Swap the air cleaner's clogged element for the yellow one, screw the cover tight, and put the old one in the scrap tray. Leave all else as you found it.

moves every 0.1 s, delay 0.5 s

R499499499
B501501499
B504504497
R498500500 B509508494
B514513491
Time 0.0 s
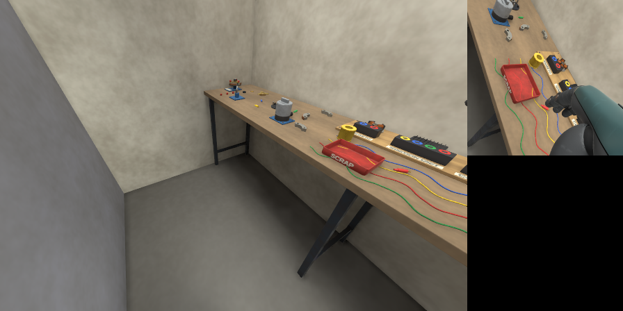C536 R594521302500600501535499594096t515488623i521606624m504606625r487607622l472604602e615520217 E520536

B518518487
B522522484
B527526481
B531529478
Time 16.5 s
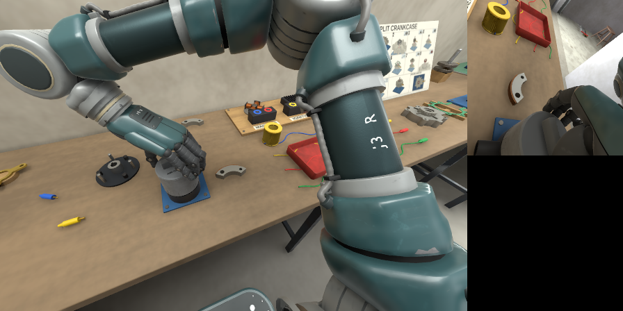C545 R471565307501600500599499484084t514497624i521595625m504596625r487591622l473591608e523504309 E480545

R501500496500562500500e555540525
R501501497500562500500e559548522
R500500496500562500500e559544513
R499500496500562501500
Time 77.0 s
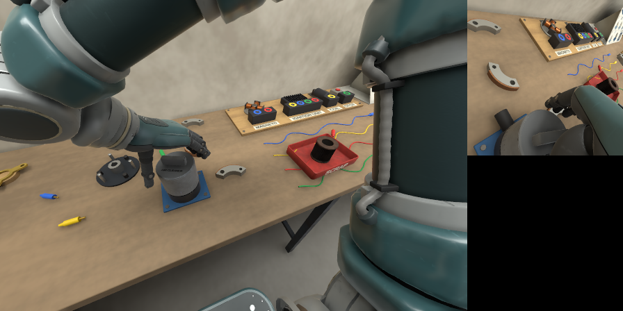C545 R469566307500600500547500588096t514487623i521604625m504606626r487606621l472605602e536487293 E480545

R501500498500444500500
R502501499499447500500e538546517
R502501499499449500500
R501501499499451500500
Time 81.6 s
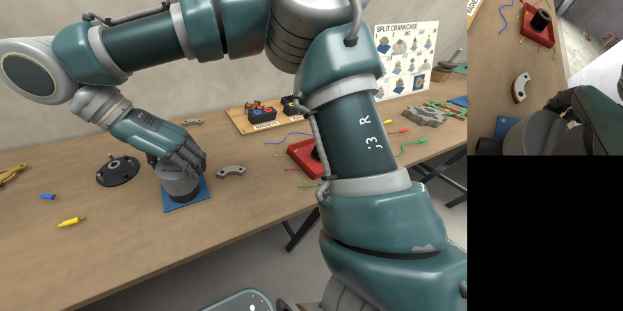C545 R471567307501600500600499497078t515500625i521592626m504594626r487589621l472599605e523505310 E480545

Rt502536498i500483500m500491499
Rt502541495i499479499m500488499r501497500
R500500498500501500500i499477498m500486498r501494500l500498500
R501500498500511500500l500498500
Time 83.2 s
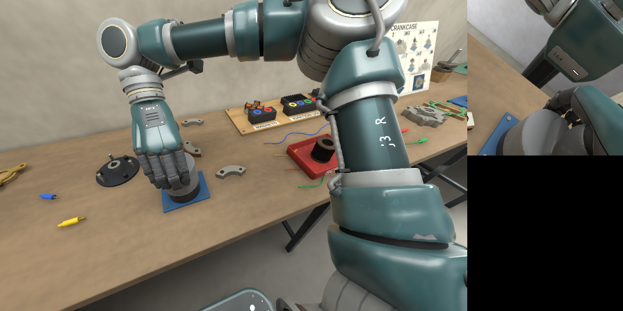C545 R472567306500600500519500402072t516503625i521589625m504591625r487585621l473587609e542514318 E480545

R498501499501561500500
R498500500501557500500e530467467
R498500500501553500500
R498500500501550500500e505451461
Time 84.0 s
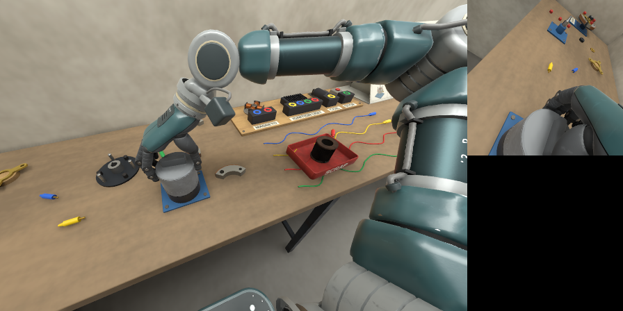C545 R470567304500600499401499489072t516503625i522589625m504591625r488586622l473587609e576513308 E480545

R498500501501551499500e456465466
R499500502500556499500t499539494r500495500e455485495
R499500502500560500500e453500519
R500500502500562500500e450509529
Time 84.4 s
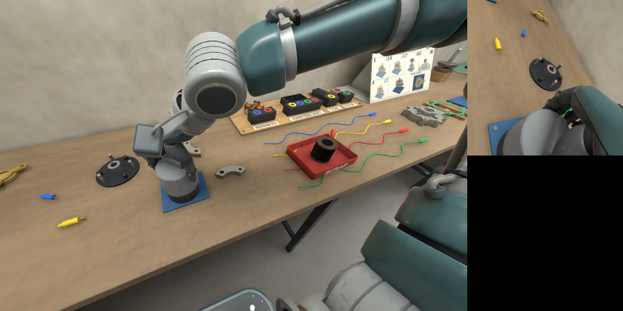C545 R469567305499600499415500552072t516503625i522589625m504591625r488585622l473587609e569491289 E480545

R500500502500562500500e447512527
R501500501499562500500t498540495m501487499r501497500e449516526
R501500500499560499500
R502500500499556499500
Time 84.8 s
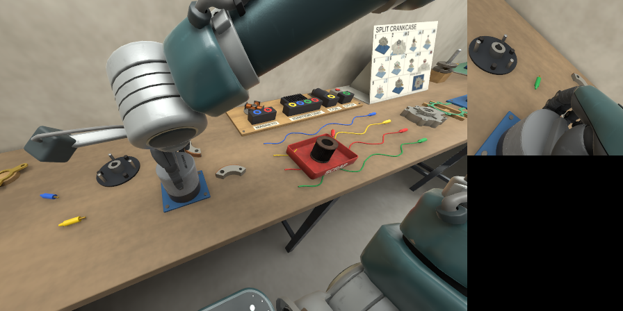C545 R469568306500600500474499596072t516503625i522589625m504590625r487585622l473587609e551482284 E480545

R502500499500550499500t501540495r500495499
R502500499500540500500
R502500498499533500500
R501500498499530500500
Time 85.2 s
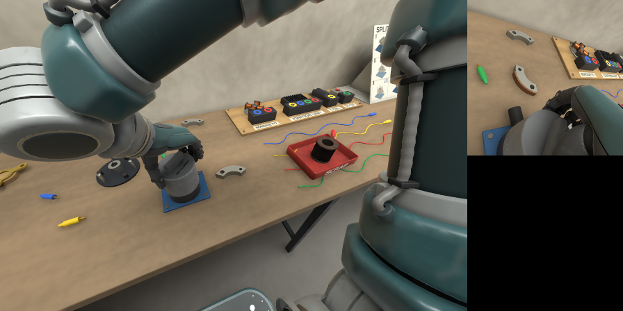C545 R469568307500600501555500583072t514502625i522588625m505590625r488585622l473587609e531487292 E480545

R501500498500528500500
R501500497500526500500t505540495i497479499
R501500497500521501500e494500496
R501499496499513501500t514540495
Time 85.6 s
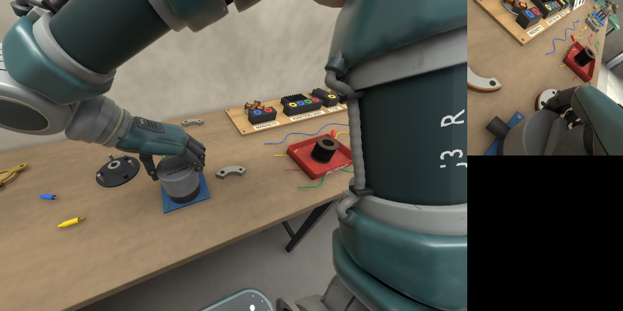C545 R470568307501600501592499539072t513502625i523588625m506590626r488586621l473587609e521488291 E480545

Rt519540495m497486498
R500499496499504501500t522540495i494480498m496485498
R500499496t523540495
Rt520535498i494482499m497487499r500494500
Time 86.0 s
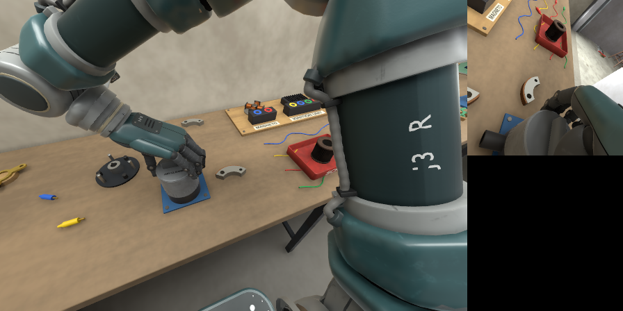C545 R471568307501600501600499506071t503503624i524587626m508591626r488588621l473587609e518489290 E480545

Rt509514501i497493500m499495500r500498500
R500499496499505501500t499500500i500501500m501500500r500501500
R500500497t499499500m501501500r500502500l500501500
Rt498499500i500501500m500502500r500503500l500503500
R500500499500503501500t499499500i500501500m500502500r500503500l501500500e498499498
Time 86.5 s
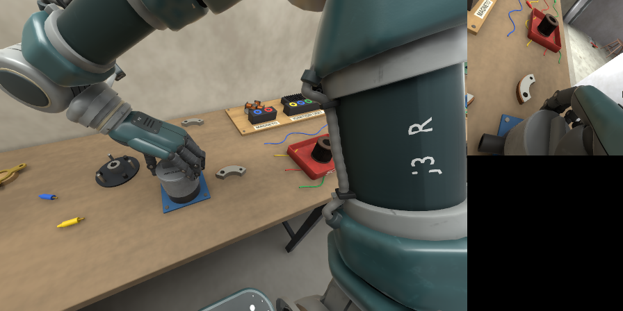C545 R471568307501600501600499504071t505503624i525587626m507591626r487587621l473587609e517488290 E480545

Rt500496500i499504500m500504500r500505500l500503499e498498497
R499496499500496500500t505490500i498513500m498509500r500515500l499512495
R499491500500488500500t508490499i497512499m497511500r500516500l499515493
R500482500500477500500t508493499i497507499
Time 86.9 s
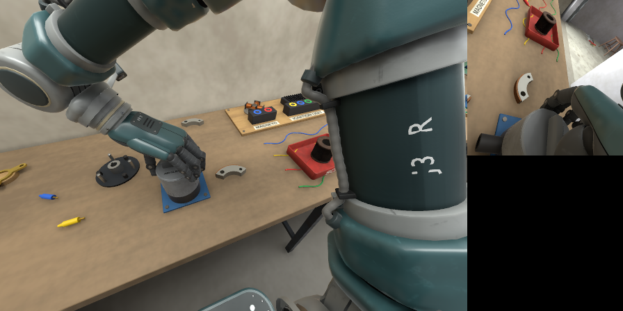C545 R471568307501600500600499501076t505500624i526589626m508593626r487588621l473588609e517489290 E480545

R501475499500467501500t506497500i498504499
R501468498500458501500m499501499
R502464498501454501500i499501500l500501500e535490492
R507460497501460500500i499500500e540490491
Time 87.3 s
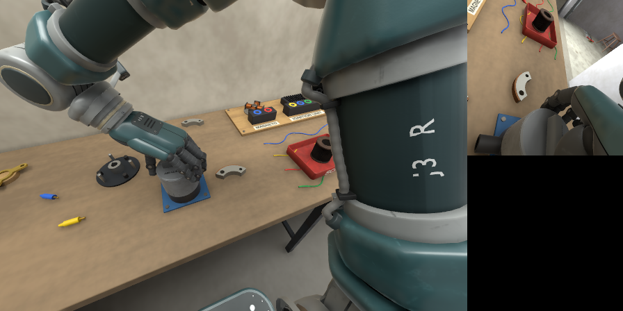C545 R471567307501600500600499503093t507493624i524600626m507600626r487600622l472597606e518488289 E480545

R514459495501469500500
R519459494500478500500
R521460494500483500500
R517468494500488500500
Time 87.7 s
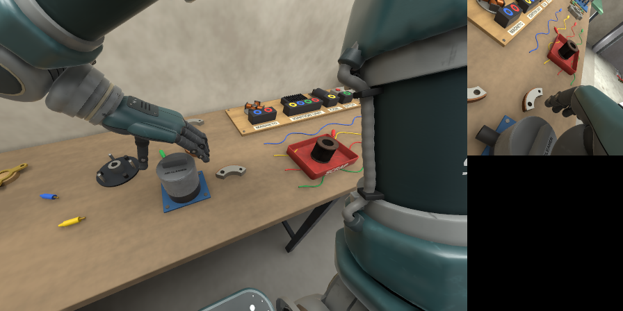C545 R471557307500600500587500549096t514488623i522606624m505606625r487607621l472604602e529484287 E480545

R511478495500492500500
R505489497
hold
hold
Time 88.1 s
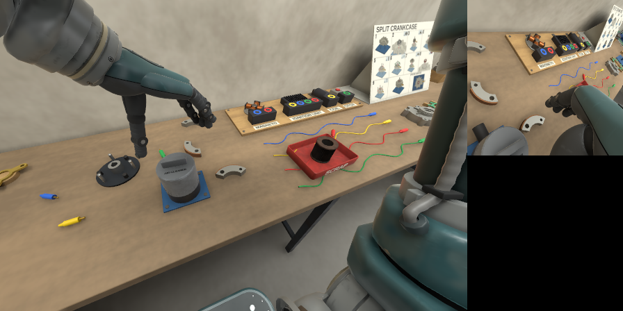C545 R475542306500600501562500578096t515488623i521606624m504606625r487607621l472605602e541482285 E480545

hold
hold
hold
hold
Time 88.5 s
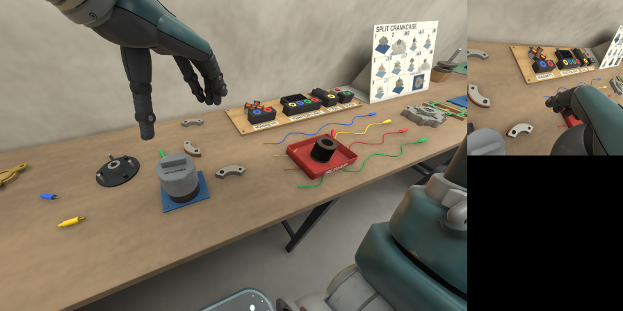C545 R481532305500600500552500585096t515488623i521606624m504606625r487607621l472605602e550482283 E480545

hold
hold
hold
hold
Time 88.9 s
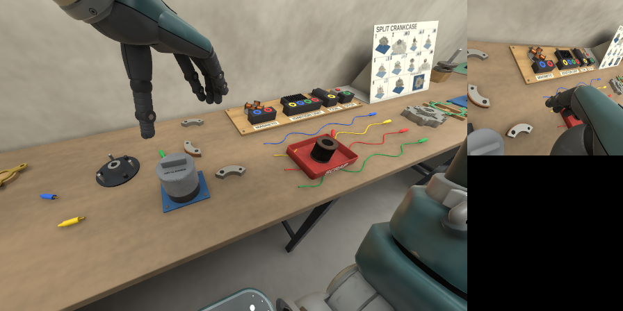C545 R481532304500600500552500585096t515488623i521606624m504606625r487607621l472605602e550482283 E480545

hold
hold
hold
hold
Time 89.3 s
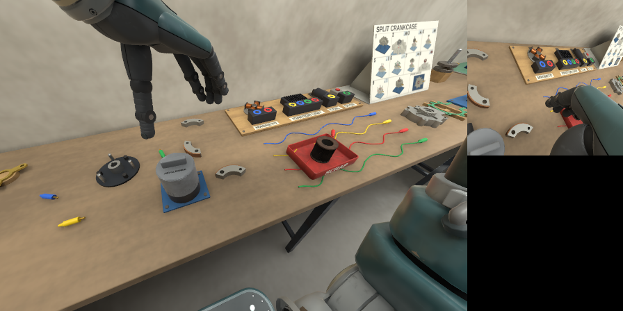C545 R481532304500600500552500585096t515488623i521606624m504606625r487607621l472605602e550482283 E480545

done
